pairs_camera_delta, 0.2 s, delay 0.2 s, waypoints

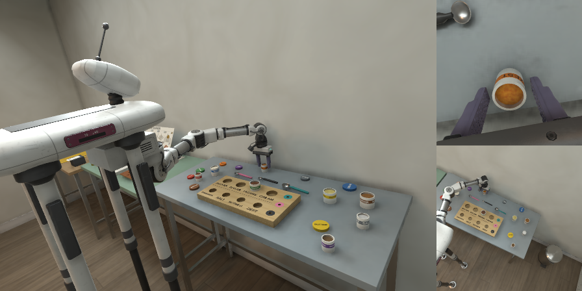R 272 117 1479, 17 94 29, -72 -8 69, 56. Base. Camera 649, -16 -94 -31

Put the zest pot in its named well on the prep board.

position x=+0 y=+3 z=+1 rotation rx=+0.3 ry=-0.3 rz=+0.7 grip=-27 | base forward=-1 left=+0 turn_left=+0.0
